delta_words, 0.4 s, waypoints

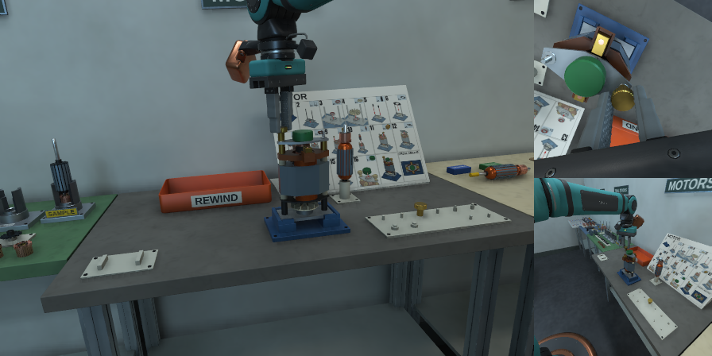R 22 93 683, 0 100 0, -68 0 -74, 23. Base. Camera 313, -2 28 96, 100 6 0

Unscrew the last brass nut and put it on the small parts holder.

R left 1 ccw 61 close 23 B500500500
